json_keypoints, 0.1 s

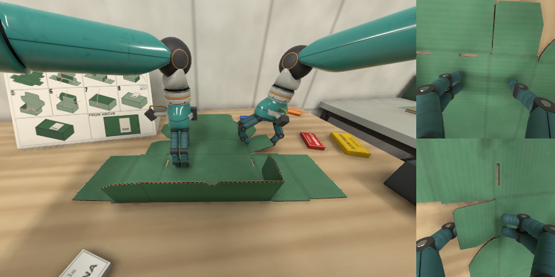R 562 -150 14, 0 24 -97, -2 97 24, 48, tips 0 -33 129, 12 32 131, -12 32 130. L 515 69 19, -1 0 -100, 100 1 -1, 80, tips 0 49 146, 12 -48 147, -12 -48 147. Base. Head 0 33. Camera 195 0 270, 84 0 -54, 0 -100 0
{"right": {"points": [562.1, -178.8, 130.2, 562.2, -182.9, 5.6, 561.1, -117.2, 21.8], "thumb": [0.0, -32.8, 129.5], "index": [11.5, 32.0, 130.6], "middle": [-11.5, 32.1, 130.3]}, "left": {"points": [515.9, 69.1, 138.8, 564.6, 69.0, 18.3, 464.7, 68.3, 19.3], "thumb": [0.0, 49.1, 145.6], "index": [11.5, -48.0, 146.5], "middle": [-11.5, -47.8, 146.6]}, "base": [0.0, 0.0, 0.000], "head": [0.000, 0.577]}

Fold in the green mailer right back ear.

{"right": {"points": [563.1, -166.5, 148.3, 563.2, -166.4, 23.5, 562.1, -100.9, 42.1], "thumb": [0.0, -33.0, 130.0], "index": [11.5, 31.9, 131.2], "middle": [-11.5, 31.6, 130.9]}, "left": {"points": [512.8, 70.5, 119.9, 554.6, 70.9, -0.3, 469.4, 70.5, 0.2], "thumb": [0.0, 42.8, 145.4], "index": [11.5, -42.4, 148.0], "middle": [-11.5, -44.7, 147.6]}}
